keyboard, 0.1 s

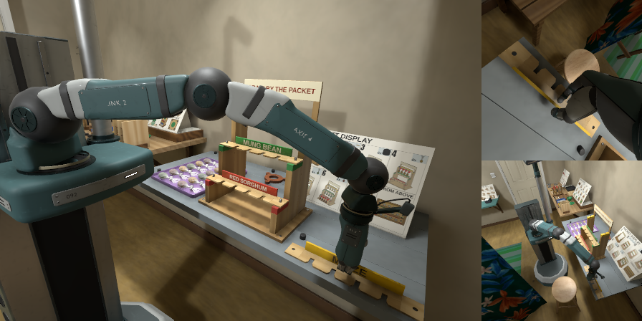R 286 410 462, 32 81 49, -51 58 -64, 5, tips 15 33 124, 15 62 125, 6 43 74. Base. Camera 446, 1 33 95, 100 -4 0

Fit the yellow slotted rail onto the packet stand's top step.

> f1 w1 x3
